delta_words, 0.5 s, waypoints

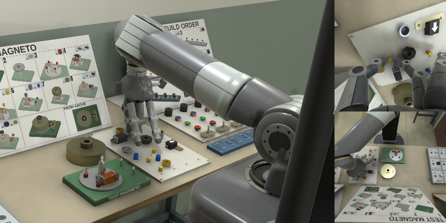R -21 750 1550, 3 100 -6, 41 -7 -91, 19, tips 0 -22 176, 30 123 159, 0 20 178, -30 119 162. Camera 778, 5 40 91, 99 -11 0

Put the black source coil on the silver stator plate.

R down 3 away 1 tipaway 0 close 8t500504500i500502498m500496500r500506494
